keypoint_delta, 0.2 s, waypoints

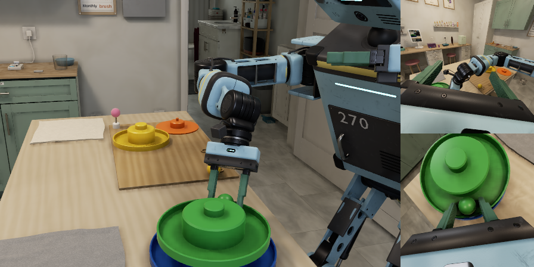R 60 421 761, -16 85 -51, -95 0 31, 52. L 270 124 804, -93 7 37, 37 19 91, 110. Base. Camera 493, 1 33 94, 100 -2 0

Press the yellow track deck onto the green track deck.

R499490505
